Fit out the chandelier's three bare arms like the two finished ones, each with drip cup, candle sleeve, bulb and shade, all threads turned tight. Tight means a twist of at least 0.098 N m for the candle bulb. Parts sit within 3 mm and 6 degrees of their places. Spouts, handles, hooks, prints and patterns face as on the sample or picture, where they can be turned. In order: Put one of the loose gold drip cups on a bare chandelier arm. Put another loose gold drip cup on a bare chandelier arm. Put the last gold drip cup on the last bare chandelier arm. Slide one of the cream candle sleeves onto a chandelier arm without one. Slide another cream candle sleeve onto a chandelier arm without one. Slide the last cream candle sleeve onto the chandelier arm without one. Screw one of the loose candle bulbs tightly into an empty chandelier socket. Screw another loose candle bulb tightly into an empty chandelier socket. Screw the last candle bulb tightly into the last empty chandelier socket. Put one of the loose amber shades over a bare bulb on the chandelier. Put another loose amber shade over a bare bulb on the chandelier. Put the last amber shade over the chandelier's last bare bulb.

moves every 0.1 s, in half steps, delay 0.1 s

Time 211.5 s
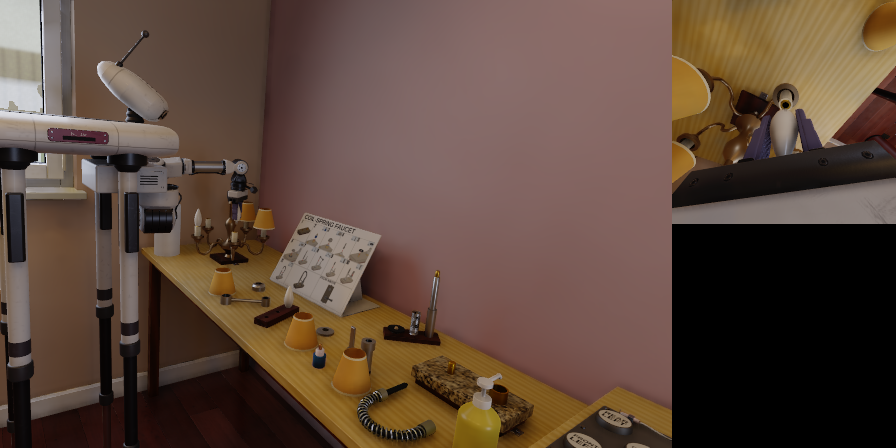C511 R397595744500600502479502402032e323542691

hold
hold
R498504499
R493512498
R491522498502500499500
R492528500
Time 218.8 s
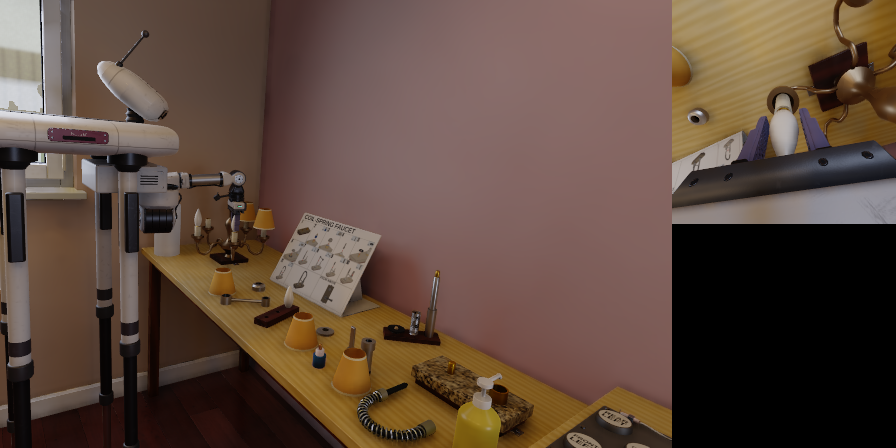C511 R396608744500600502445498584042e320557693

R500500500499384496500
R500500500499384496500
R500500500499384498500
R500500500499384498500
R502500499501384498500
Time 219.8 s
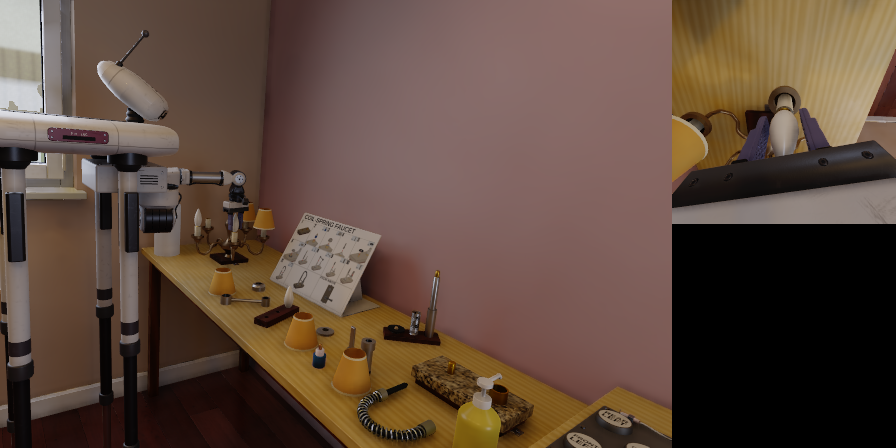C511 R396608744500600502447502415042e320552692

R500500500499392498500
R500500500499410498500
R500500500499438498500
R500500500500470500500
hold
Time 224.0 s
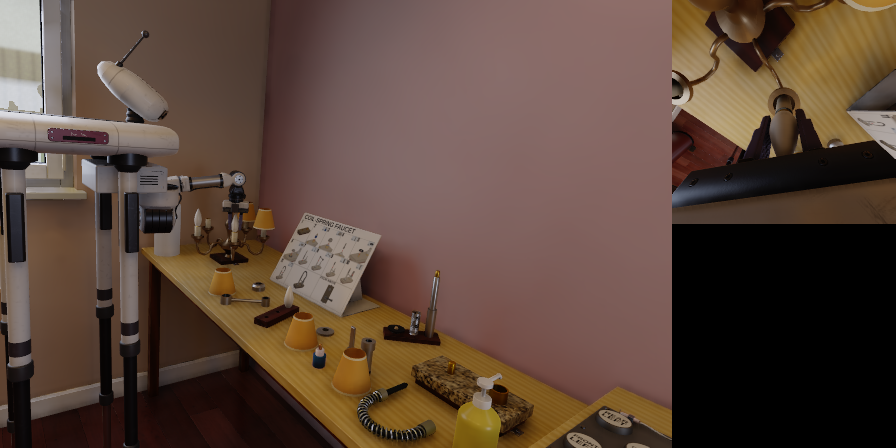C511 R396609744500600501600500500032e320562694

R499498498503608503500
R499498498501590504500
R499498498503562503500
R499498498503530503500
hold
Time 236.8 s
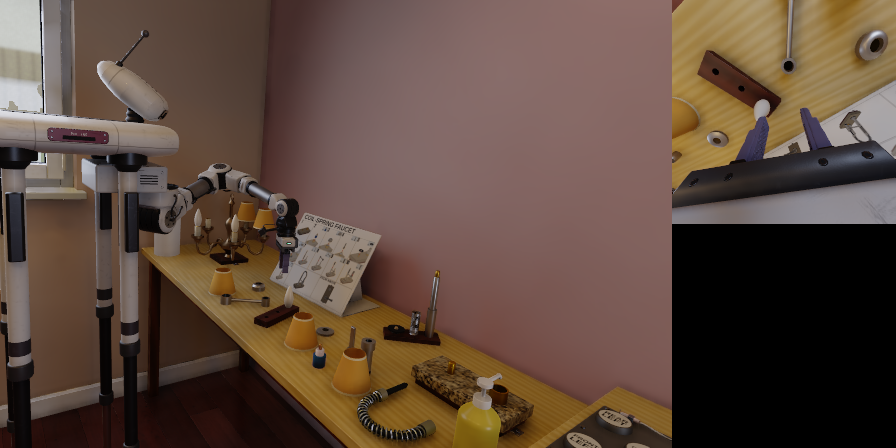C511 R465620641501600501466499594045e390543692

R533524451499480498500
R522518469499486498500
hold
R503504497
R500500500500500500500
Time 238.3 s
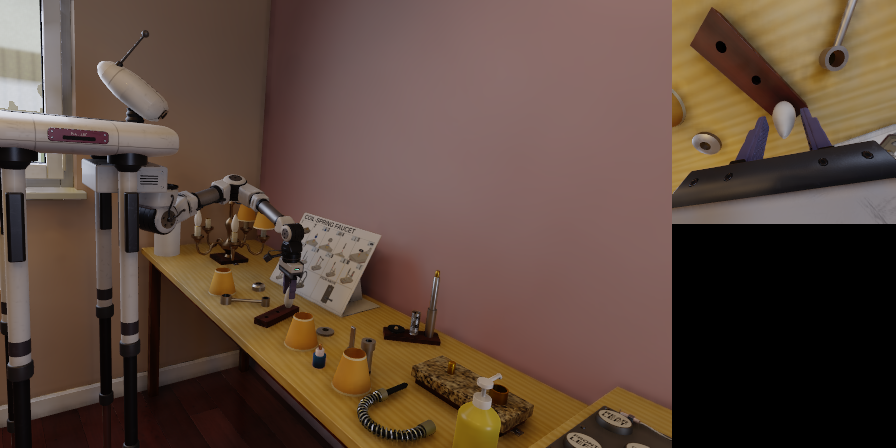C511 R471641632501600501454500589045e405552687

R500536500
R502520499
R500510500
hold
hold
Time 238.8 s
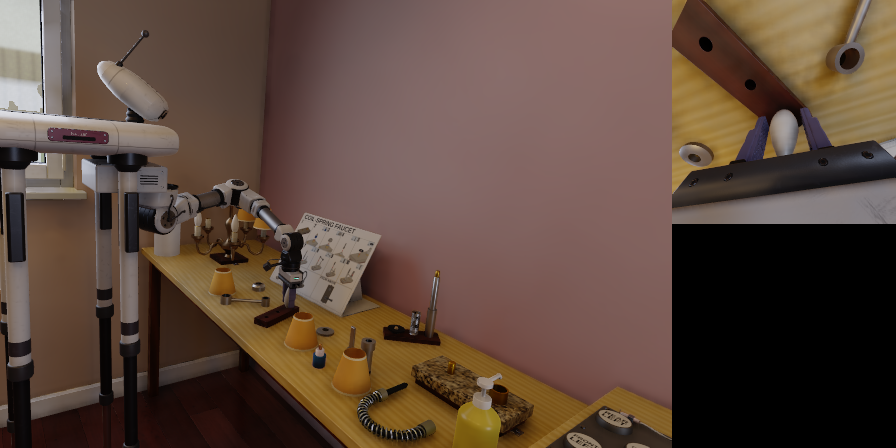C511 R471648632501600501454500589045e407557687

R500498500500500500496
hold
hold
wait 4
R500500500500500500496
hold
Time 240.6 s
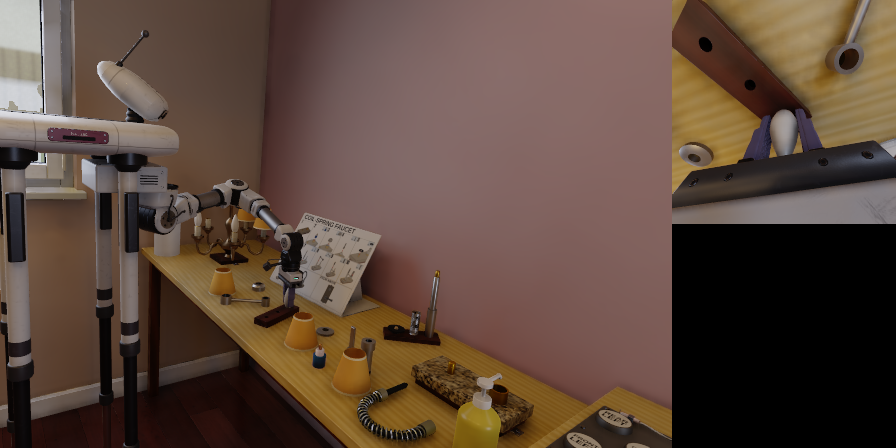C511 R471648632501600501454500589032e407557687

R500450508500496500500
R498432515500494500500
R499412525500490500500
R500402535501486502500
R502398541501484502500e460458507
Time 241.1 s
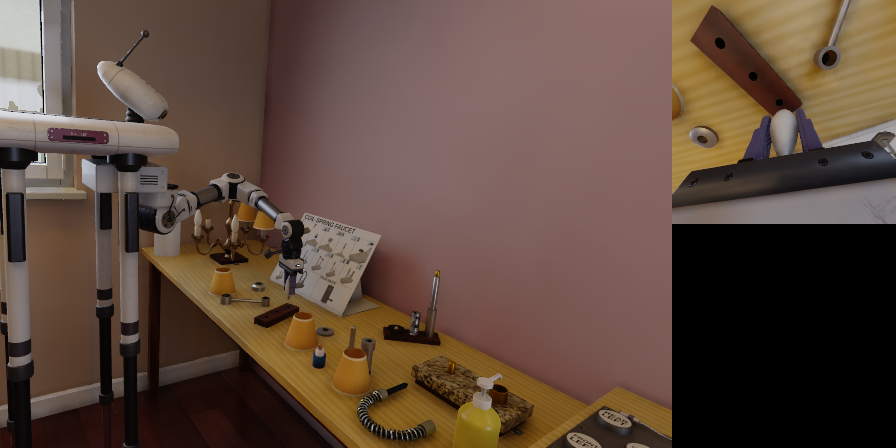C511 R471634634502600501450500587032e402549688

R502398543500482500500e462482513
R500400544500482500500e464486513
R501398546500482500500e470496513
R501398546501482502500e478494509
R501400546500480500500e480482502
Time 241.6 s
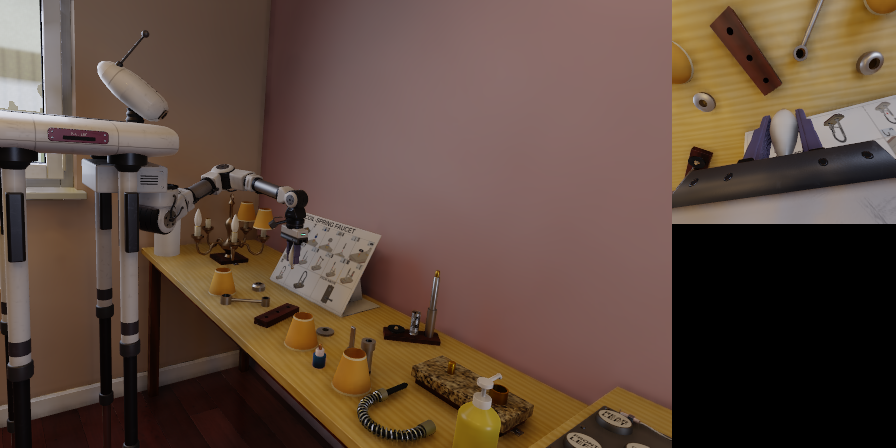C511 R472608645501600501437500578032e393543691

R503400545500480500500
R502400543500482500500
R501408539501484502500
R502422535501486502500
R502442527500490500500
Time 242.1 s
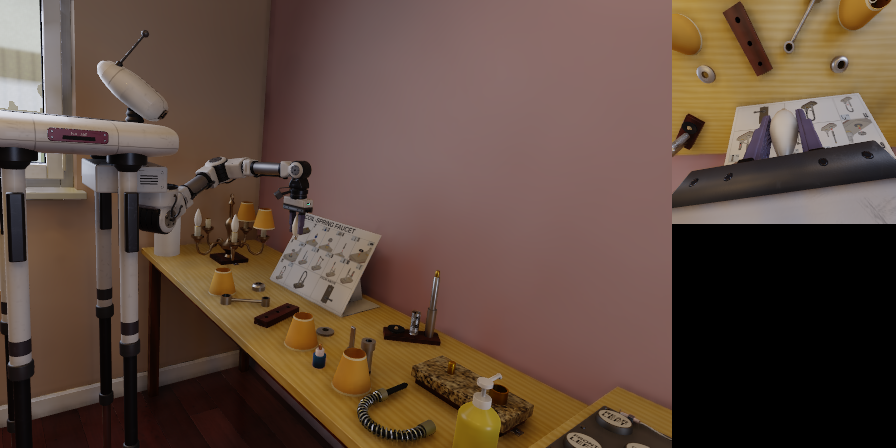C511 R472584657501600501426500567032e388535690

R501464516500494500500
R500484508
R501494502
hold
hold
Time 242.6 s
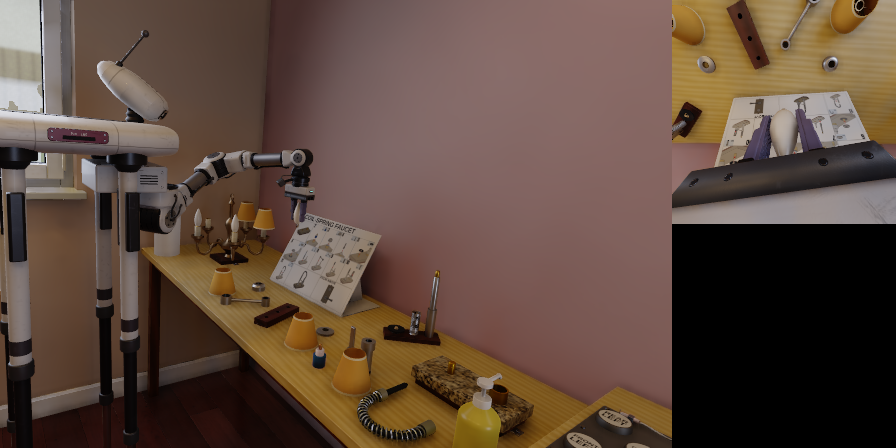C511 R472575661500600501422500563032e387532688

B500501503
B500507512
B499515525
B498523539
R497500505499498498500 B498530552
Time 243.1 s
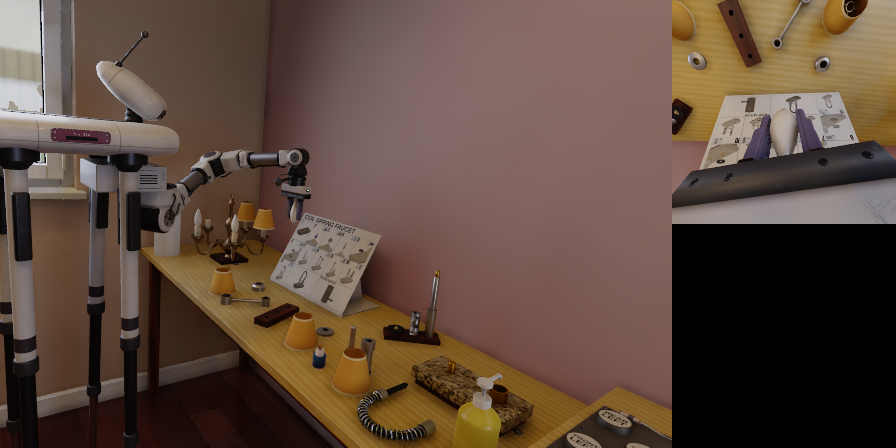C511 R466575670500600501420499560032e382532692

R498500501 B497536562
B497540568
B496542572
B496542573
B496541571
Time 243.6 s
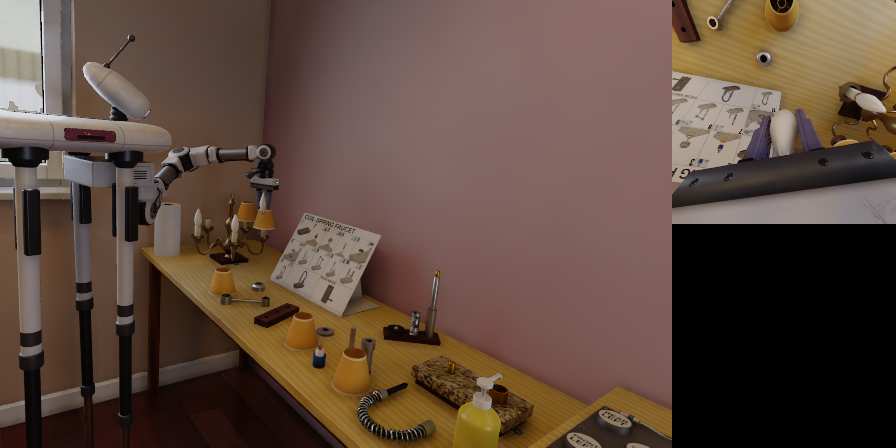C511 R427575715501600501408500539032e343532717

B496538566
B497534558
B498528548
B499520536
B499512523
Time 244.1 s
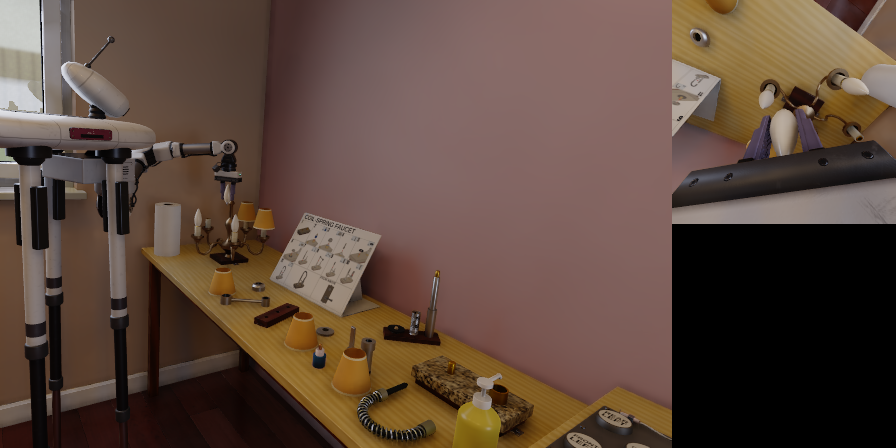C511 R383575748501600501402500520032e298532733

hold
hold
hold
hold
hold
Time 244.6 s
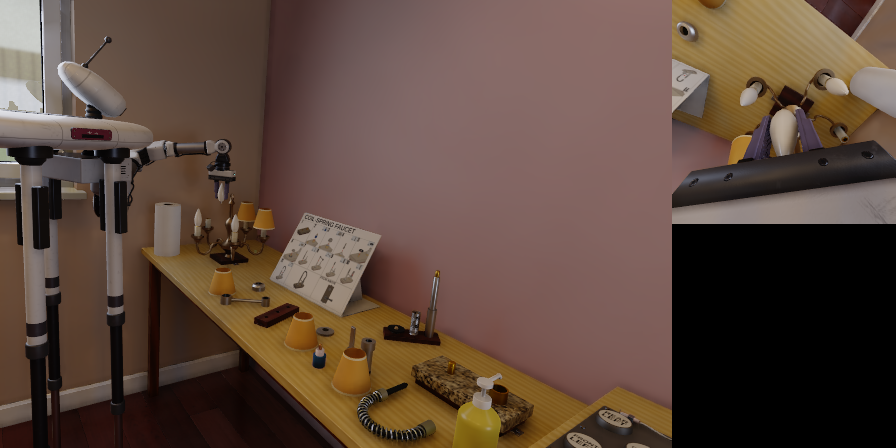C511 R378575751500600501401500517032e290532734

hold
hold
R495498510500496500500
R488496524500490500500
R478490546500482500500
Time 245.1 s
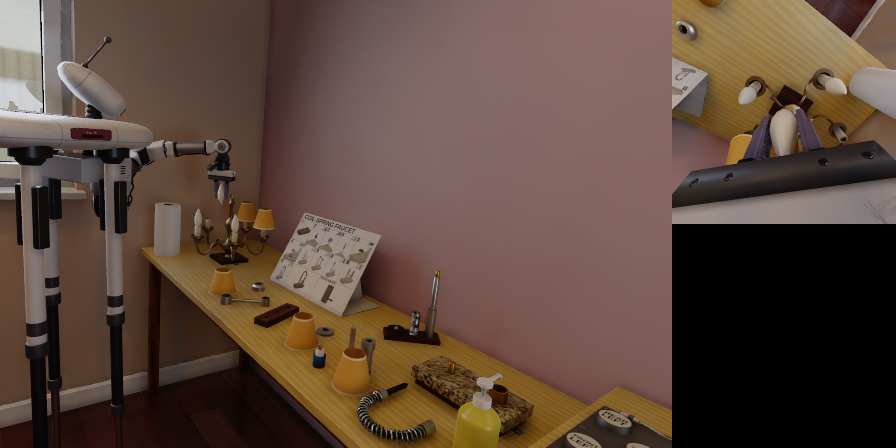C511 R377575752500600501401500515032e289532734

R470488563500476500500
R461486582500468500500
R456490592500464500500
R455502595502460499500
R456518592502460499500
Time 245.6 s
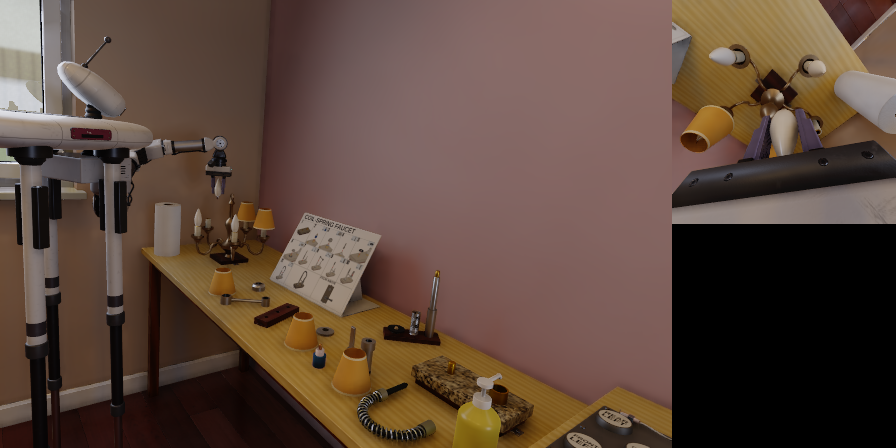C511 R368572770500600501400500491032e287531734

R459538587502462499500
R461552582500462500500
R463564580500462500500
R466568575500462500500
R468564568502464501500
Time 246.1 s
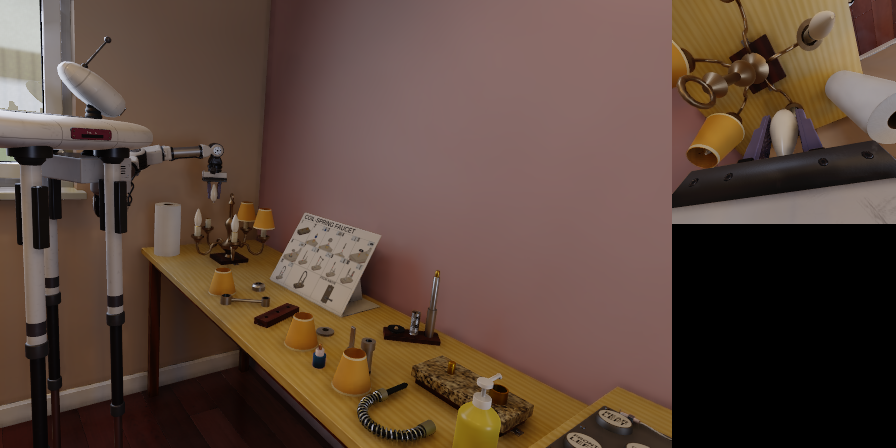C511 R358584791500600501409500458032e286537736

R472556560502468499500
R479540544502478499500
R488526529500486500500
R495512512
hold
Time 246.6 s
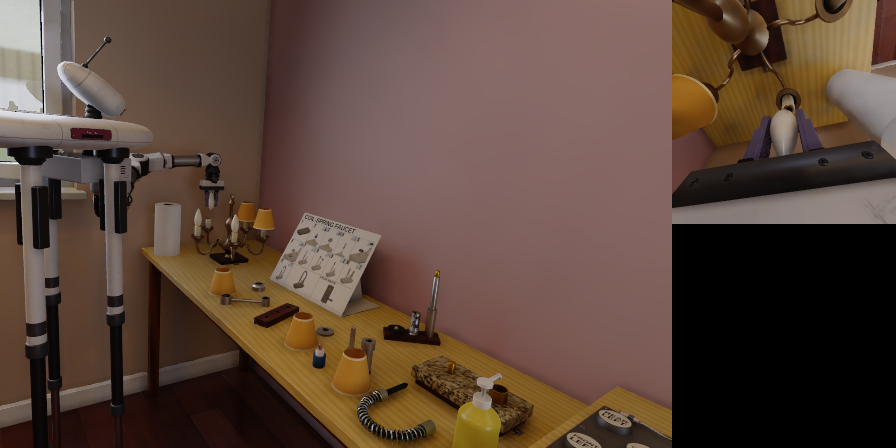C511 R352595802499600501420500440032e287544739

R498500501
hold
hold
R497502503
R492508507
R484516511
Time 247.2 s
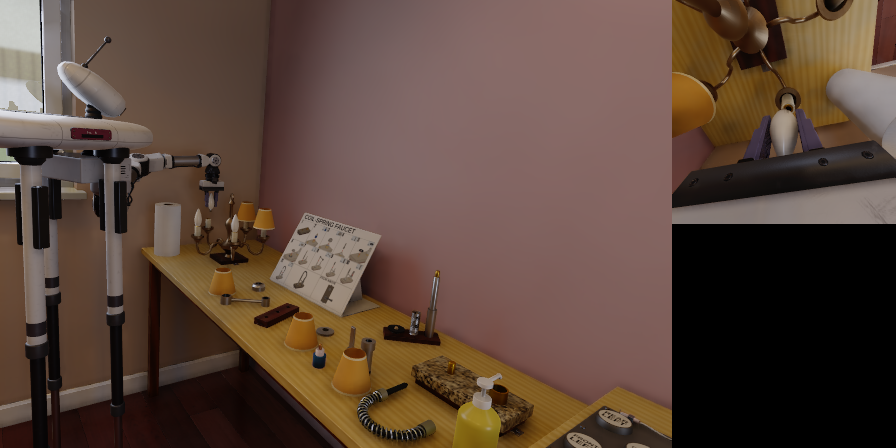C511 R352595803499600501420500440032e288544739

R481524514
R484530511
R493532506
R498528501
R500524500
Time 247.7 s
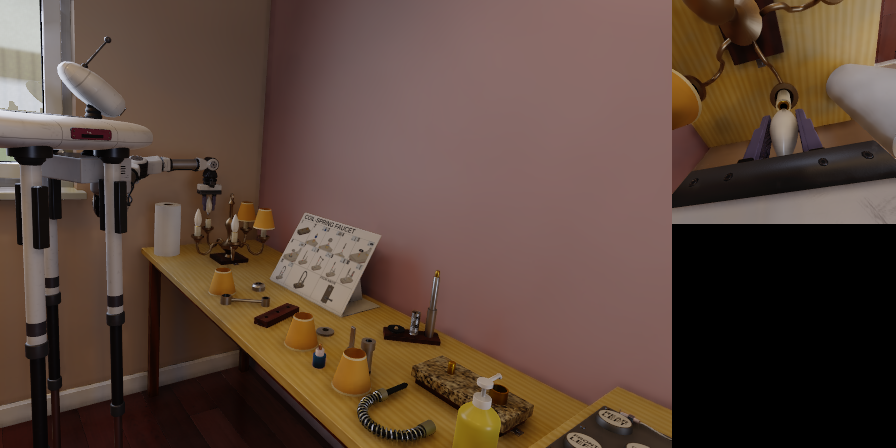C511 R348601805499600501420500440032e286547740

R498522501
R500520500
R500516500
R500510500
hold
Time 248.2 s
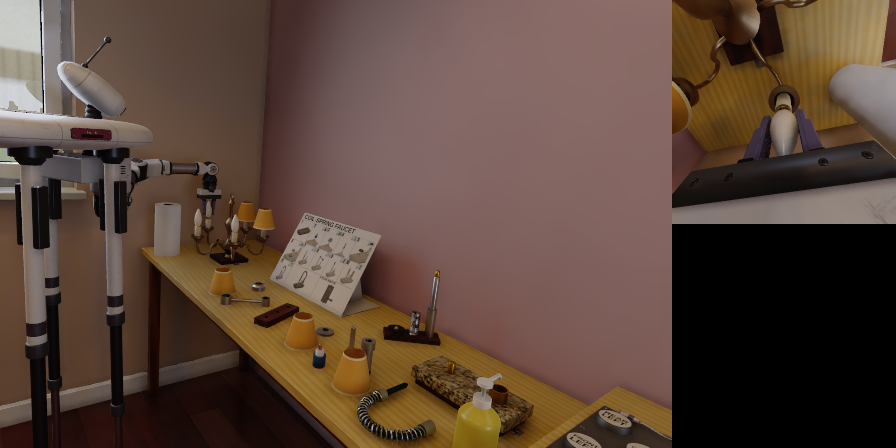C511 R348607805499600501420500440033e285549740

R498502501
hold
hold
R500502500500524500500
R500502500500554500500
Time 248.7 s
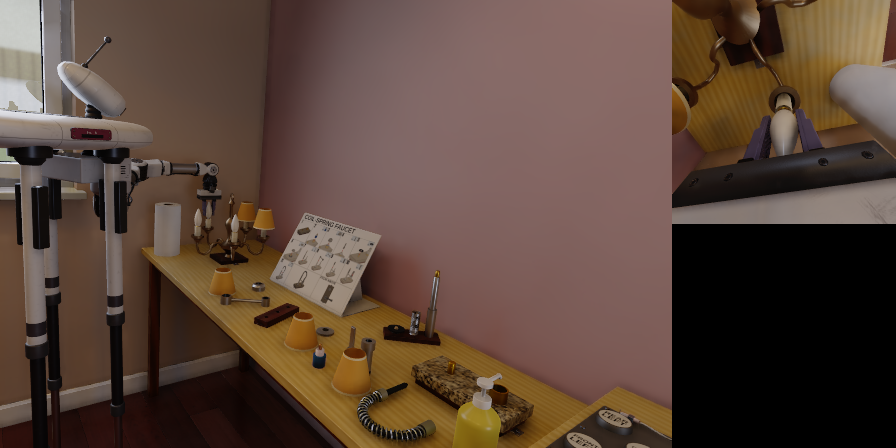C511 R348607805499600501420500441032e285550740

R500502500500584500500
R500502500501602502500
R500502500501610502500
R501502502501612502500
R501502502501612502500
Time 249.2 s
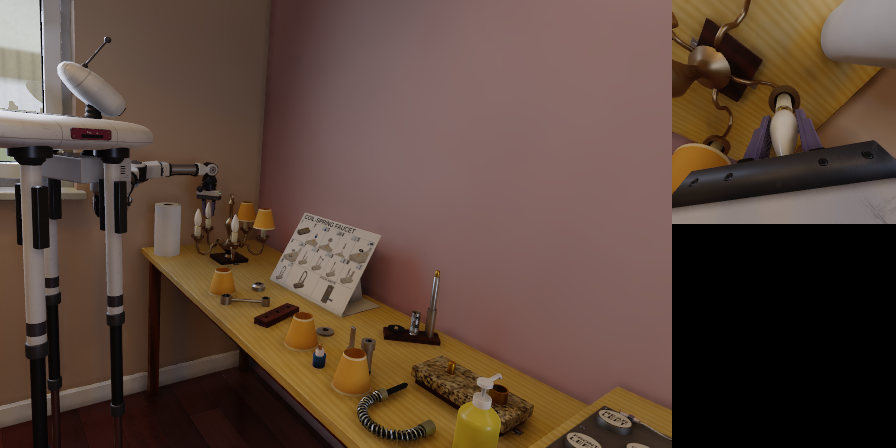C511 R348607805500600501401499515032e284552741

R501502502501614504500
R501502502501614504500
R502502501501614504500
R502502501501614504500
R502502499501614504500
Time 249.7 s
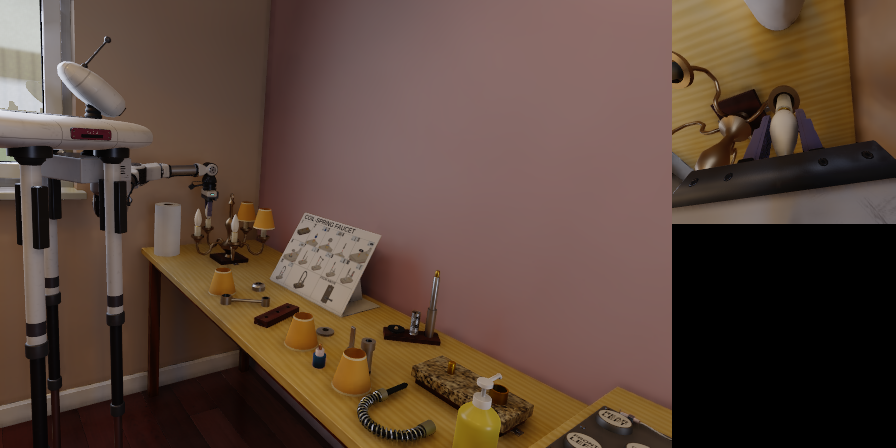C511 R348607805500600500457499590032e284554741

R502502499503614503500
R502502499502612501500
R502502499501612502500
R502502499501614502500
R504502499501614502500
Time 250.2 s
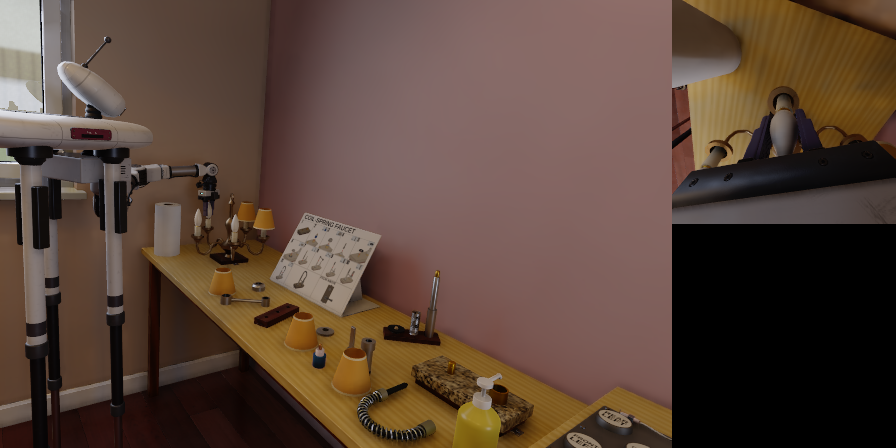C511 R348608805499600501550500587032e284556742

R501502498501614502500
R501502498501614502500
R501500498501614504500
R501500498501614504500
R501500498499610504500
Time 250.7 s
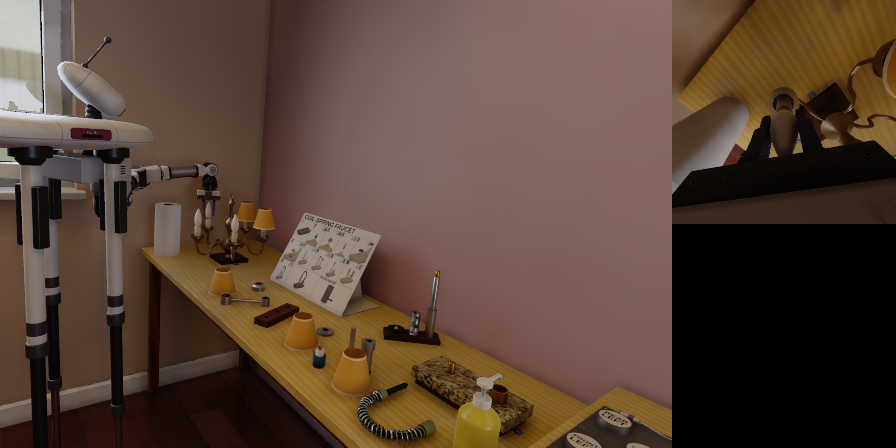C511 R348608806500600502600500507032e284557742

R499500496499596504500
R499500496499576504500
R499500498501544504500
R499500498501518502500
hold
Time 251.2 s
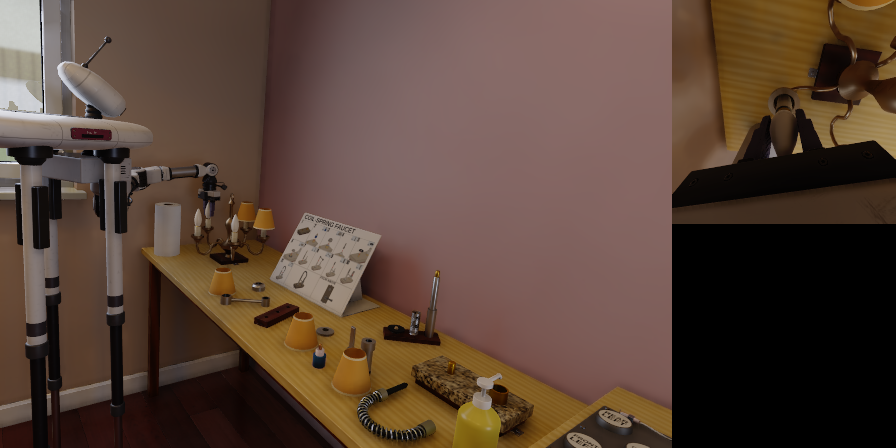C511 R349608805500600501584501446032e284558742

hold
R499500498501500502510
R500500500501494502500
R500500500501472502500
R500500500501446502500
R500500500500416500500
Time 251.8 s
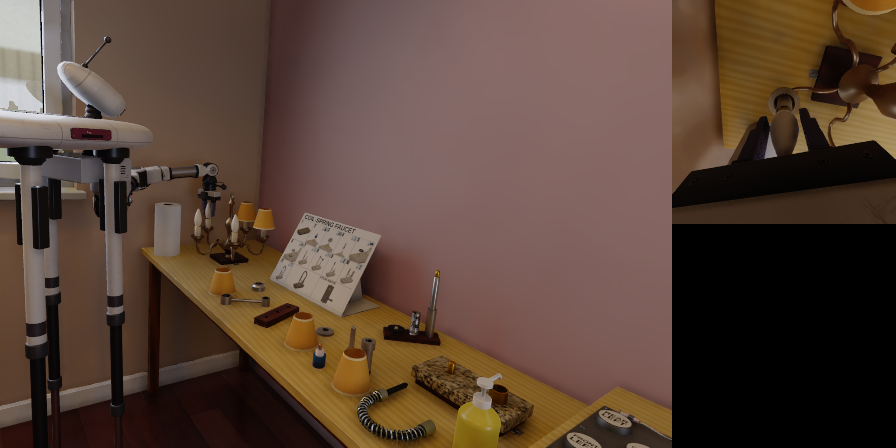C511 R348608805499600501589501455042e284558742

R500500500501396498500
R498500501501388498500
R500500500499386498500
R500500500499386498500
R502500499499384498500
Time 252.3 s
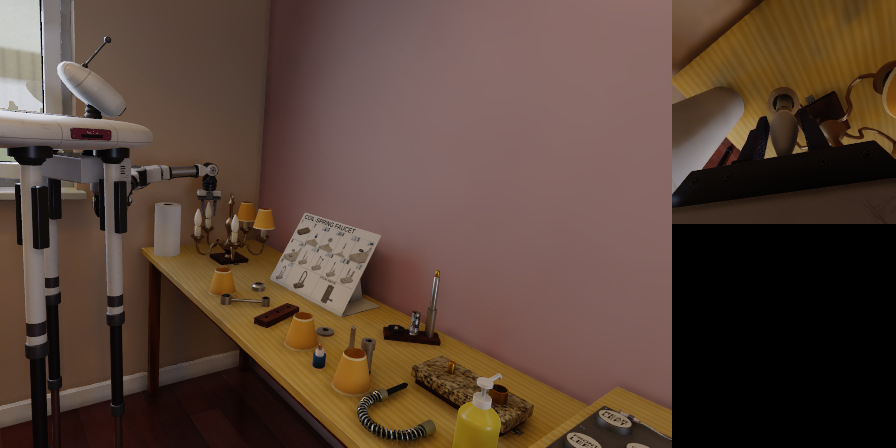C511 R348608805499600501591500542042e284557742

R500500500499384498500
R500500500499384498500
R500500500499386498500
R500500500502386499500
R500500500500386500500
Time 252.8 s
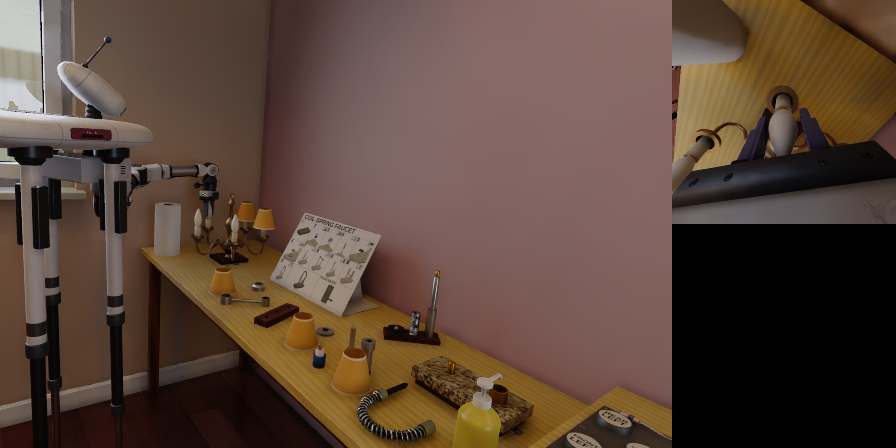C511 R349608805499600501515499599042e285555741

R499500498499386498500
R500500500501384498500e498498499
R498500501501384498500
R500500500499386498500
R500500500499386498500
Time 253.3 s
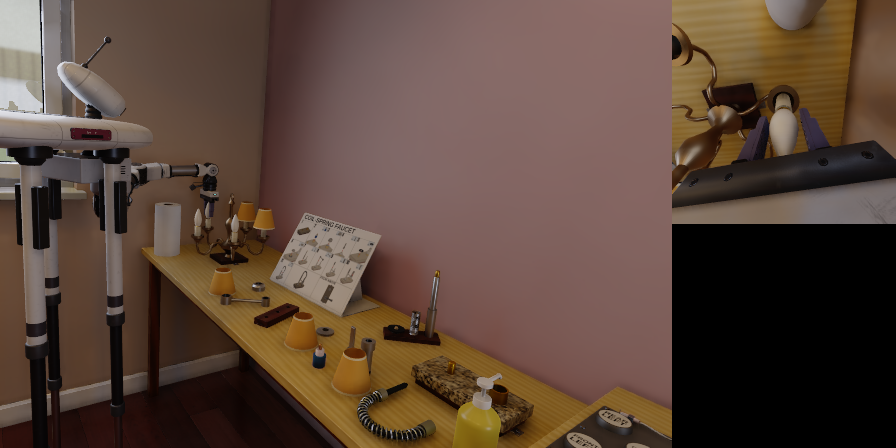C511 R348608805499600501425499566042e285554741

R502500499499386498500
R500500500501384498500
R500500500502384499500
R500500500500384500500
R502500499499386498500
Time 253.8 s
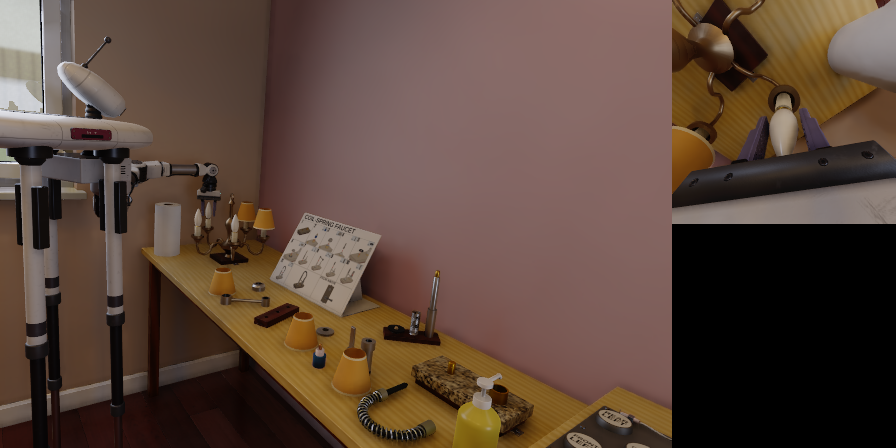C511 R348608805499600501403499474042e285551741

R500500500499386498500
R498500501499386498500
R500500500501384498500
R500500500501384498500
R500500500499388498500e502494499
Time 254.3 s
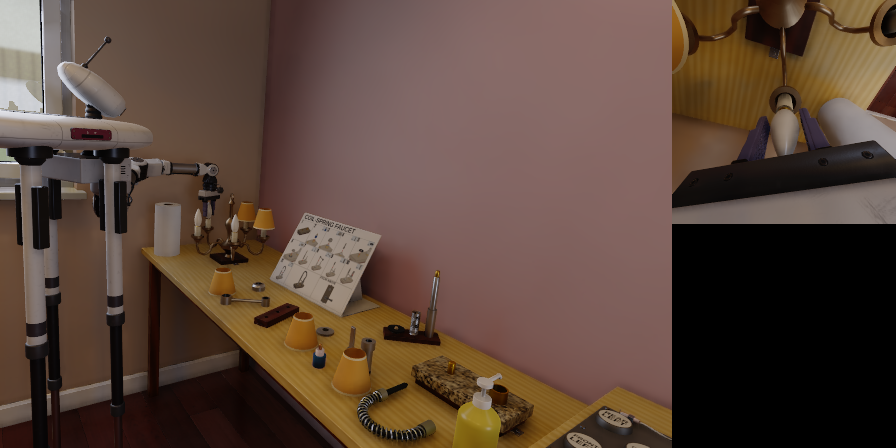C511 R349608805499600501469501405042e286548740

R500500500500404500500
R500502500500424500500
R500500500500456500500
R500498500499482498500
hold
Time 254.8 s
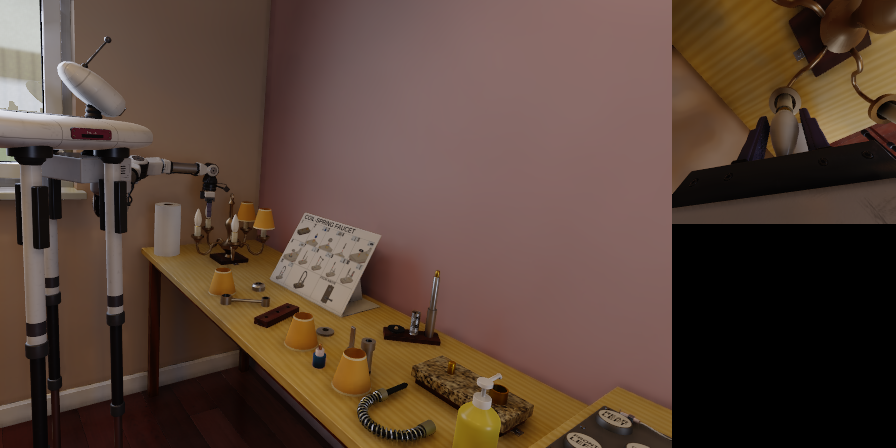C511 R348608805499600501532502405042e286547740

R500500500500500500494
hold
hold
hold
R500500500500500500494
hold
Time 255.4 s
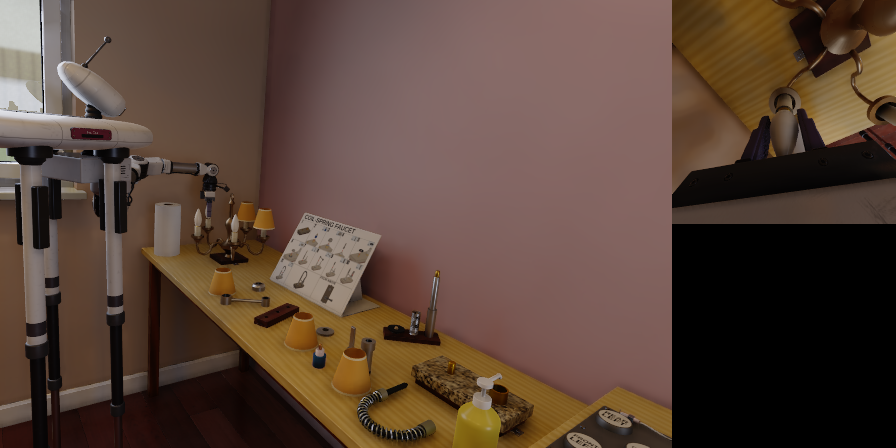C511 R348608805499600501533501405036e286547740

R500500500500500500494
hold
R500500500500504500494
R500500500500526500500
R500502500500554500500
R500502500501584502500
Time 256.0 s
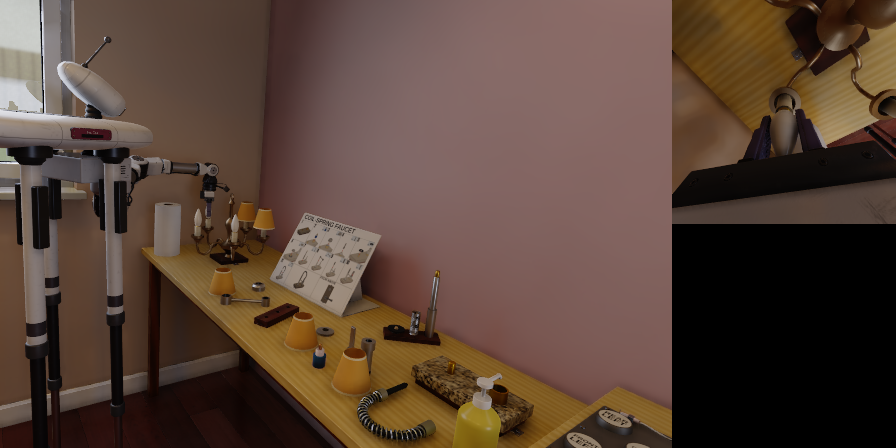C511 R348608805499600501522501402032e286547740

R500502500501602502500
R500500500501612502500
R498500501501614502500
R499500502501616504500
R499500502501616504500
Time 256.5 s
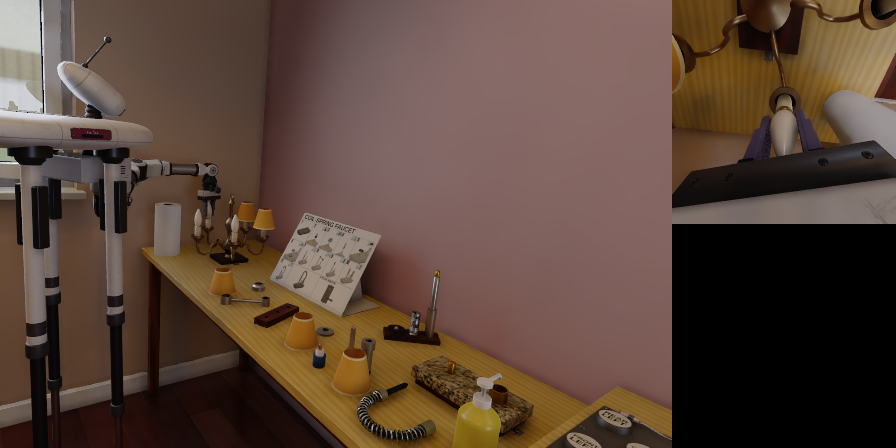C511 R349608805500600501438501422032e285550740

R501500502501614504500
R501500502501614504500
R501500502501616504500
R501500502501616504500
R501500502501614504500
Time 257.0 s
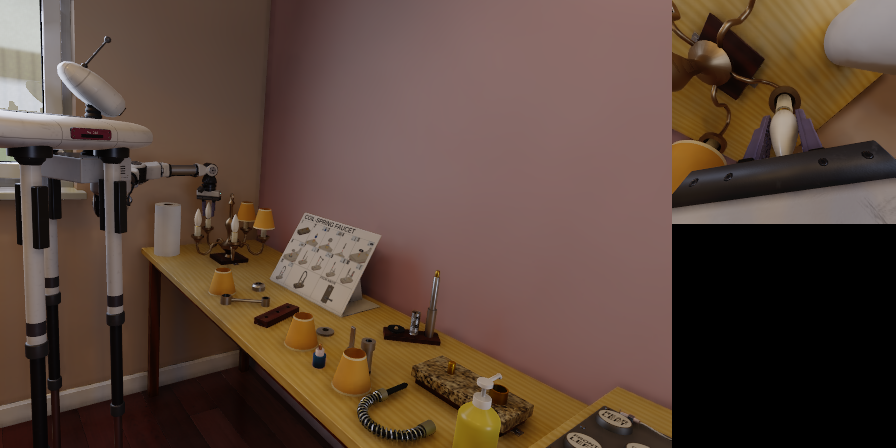C511 R348608805500600501400500510032e284552741

R501500504501614504500
R501500504504616505500
R501500504504616505500
R501500504503616503500
R501500502503614503500
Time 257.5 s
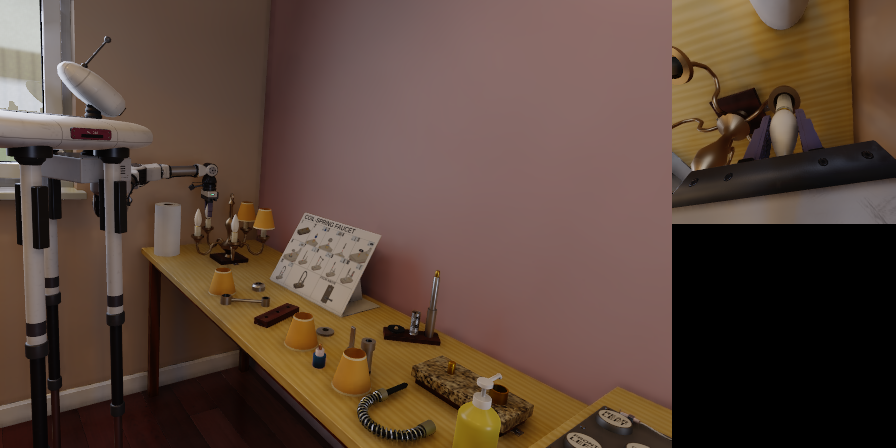C511 R348608805500600500453500588032e284555741

R501500502503614503500
R502500501505616503500
R502500501505616503500
R502500501505616503500
R502500501504614501500
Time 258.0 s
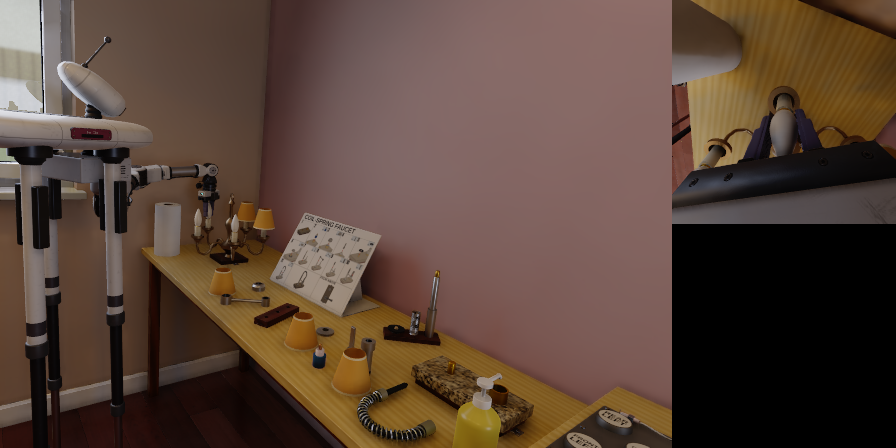C511 R348608805499600499548501588032e285557742

R502500501502614501500
R502500501502616501500
R502500501502616501500
R500500500502616501500
R500500500502612501500
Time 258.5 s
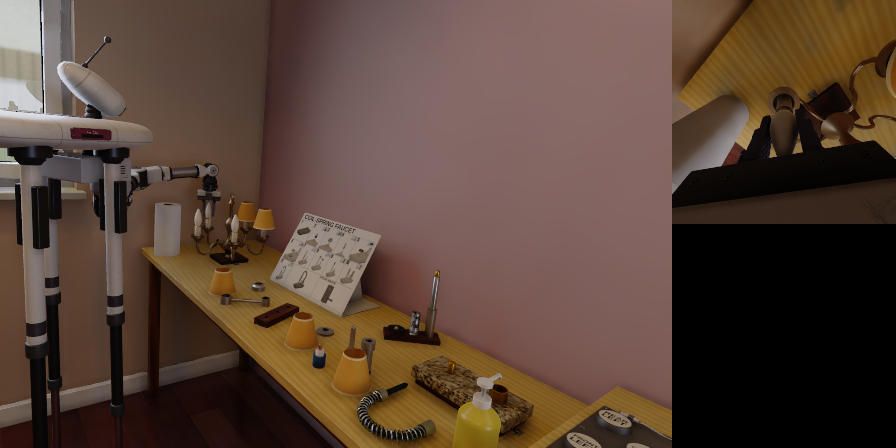C511 R348608805499600500600501508032e285558742

R500500500502598501500
R500500500502576501500
R500500500502544501500
R500500500502518501500
hold
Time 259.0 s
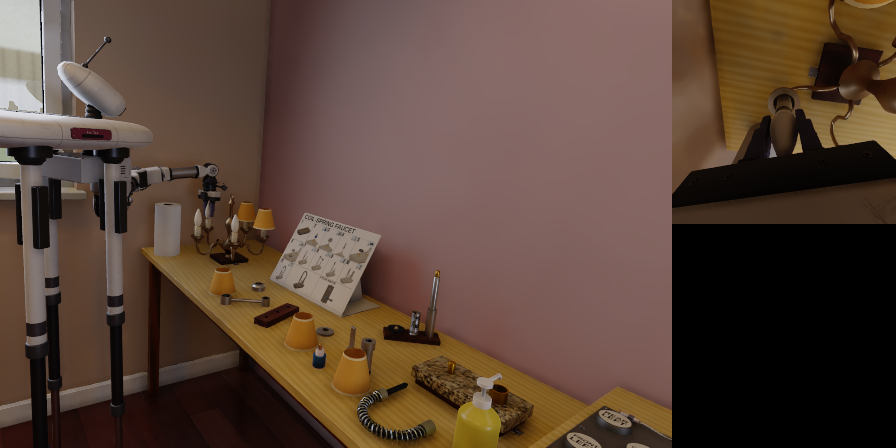C511 R349608805499600500584501446032e285559742

hold
R500500500502500501510
hold
hold
hold
R499500502502494499500
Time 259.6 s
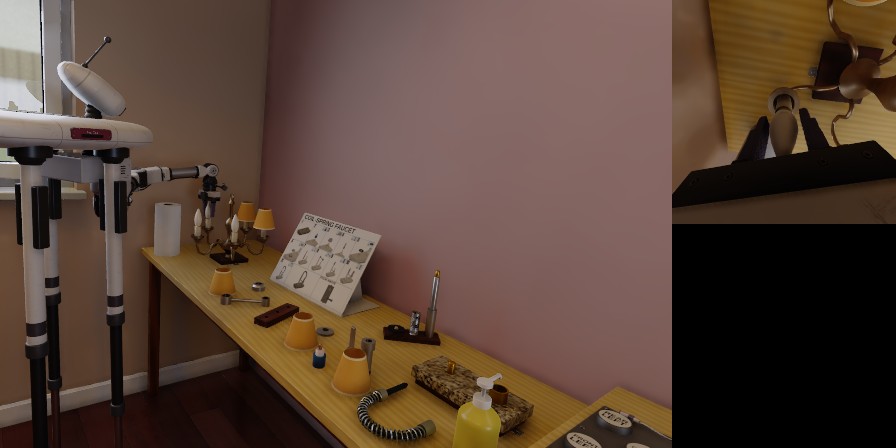C511 R349608805499600501584501445042e284559742

R499500502500472500500
R500500500500446500500
R502500499500418500500
R500500500501398498500
R500500500501388498500
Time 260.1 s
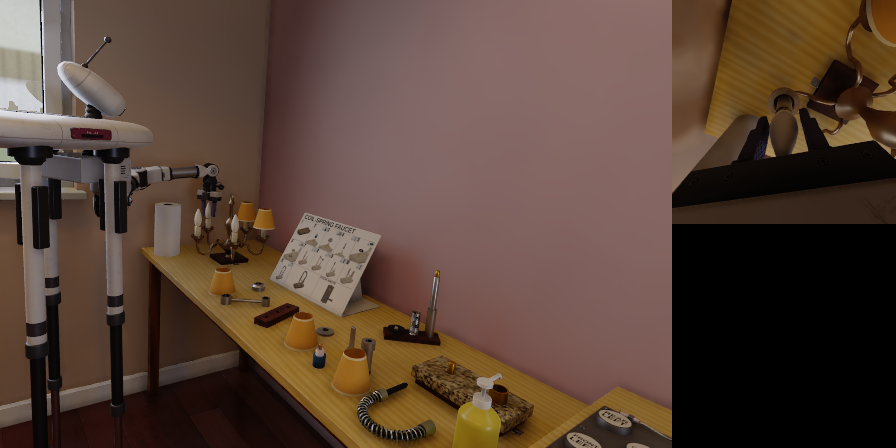C511 R349608806499600501599502484042e285558742

R499500498499386498500
R500500500499386498500
R500500500499384498500
R500500500501384498500
R500500500501384498500
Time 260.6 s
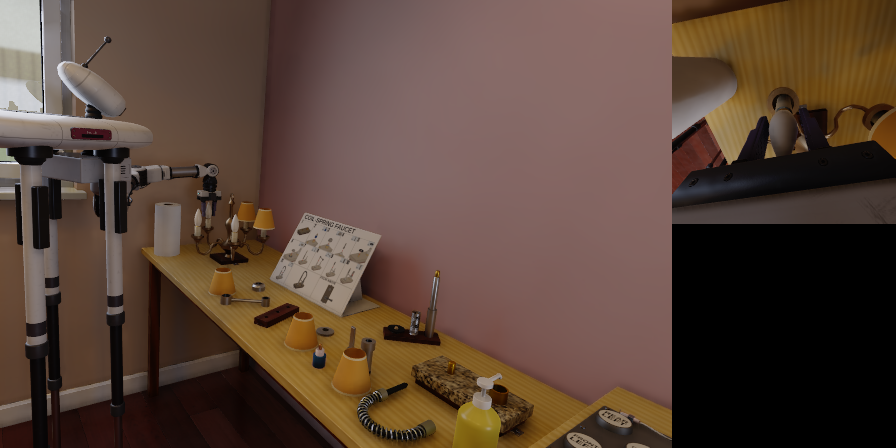C511 R348608805499600501567500574042e285557742

R500500500501386498500
R500500500499386498500
R500500500499386498500
R500500500499384498500
R500500500501384498500
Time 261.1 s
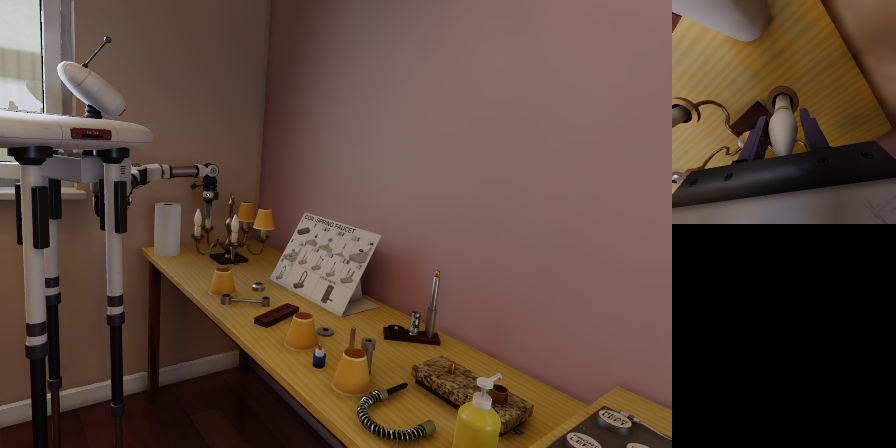C511 R348608805499600501476499597042e285555741

R500500500501386498500e501500502
R500500500499386498500
R500500500499384498500
R500498500501384498500
R500500500501386498500
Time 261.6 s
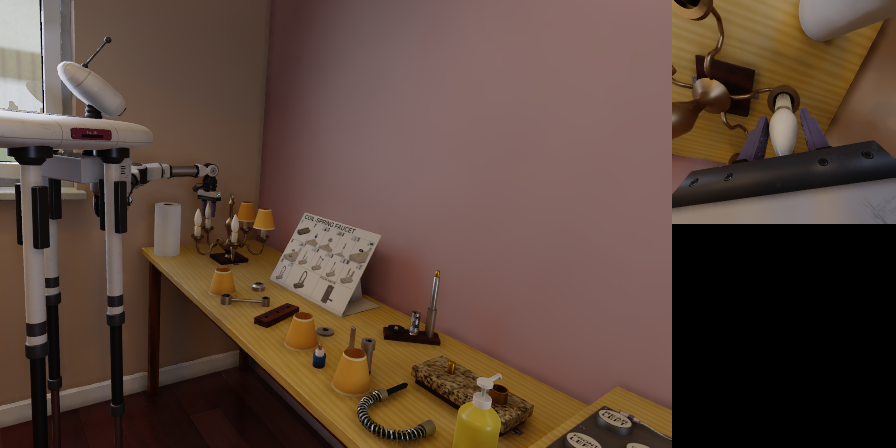C511 R348608806499600501405499532042e285554741

R500500500499386498500
R500500500499386498500
R500500500499384498500
R500500500499384498500
R500500500500386500500
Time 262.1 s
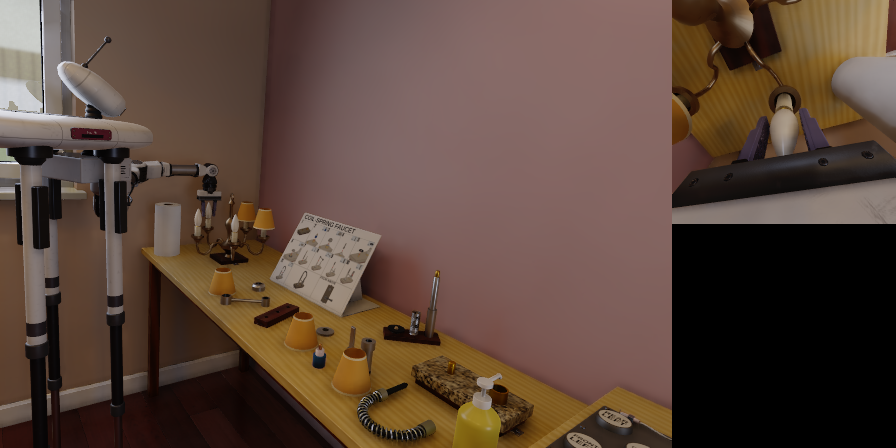C511 R348608805499600501421500439042e285551741

R500502500500386500500
R500500500499386498500
R500500500501388498500
R500500500499402498500
R500500500500422500500
